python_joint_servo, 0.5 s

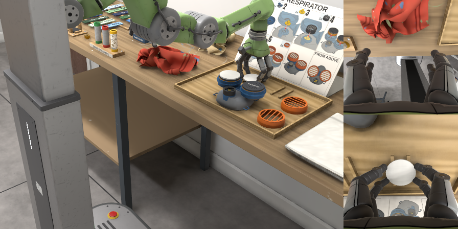R joints -6 25 34 37 140 119 51, 619 -145 23, 0 0 -100, -7 100 0, 57, tips 18 -36 147, 18 37 147, -18 36 147, -18 -36 147. L joints -9 -57 96 80 106 164 -155, 357 153 146, 0 0 -100, 0 -100 0, 126, tips 18 74 147, 18 -74 147, -18 -74 147, -18 74 147. Torso joints 740. Base. Camera -506 -1108 716, 53 68 -51, 79 -61 0
right.servo_j([-0.098, 0.429, 0.600, 0.654, 2.436, 2.076, 0.895])
right.gripper.move(0.057)
right.move_thumb(0.018, -0.036, 0.147)
right.move_index(0.018, 0.037, 0.147)
right.move_middle(-0.018, 0.036, 0.147)
right.move_ring(-0.018, -0.036, 0.147)
left.servo_j([-0.159, -0.997, 1.672, 1.388, 1.848, 2.859, -2.706])
left.gripper.move(0.126)
left.move_thumb(0.018, 0.074, 0.147)
left.move_index(0.018, -0.074, 0.147)
left.move_middle(-0.018, -0.074, 0.147)
left.move_ring(-0.018, 0.074, 0.147)
torso.move(0.740)
base.move(0.000, 0.000, 0.000)

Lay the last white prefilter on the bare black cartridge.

right.servo_j([-0.082, 0.336, 0.775, 0.686, 2.328, 2.256, 0.770])
right.gripper.move(0.040)
right.move_thumb(0.018, -0.027, 0.145)
right.move_index(0.018, 0.023, 0.144)
right.move_middle(-0.018, 0.022, 0.143)
right.move_ring(-0.018, -0.022, 0.143)
left.servo_j([-0.160, -0.999, 1.672, 1.391, 1.848, 2.859, -2.705])
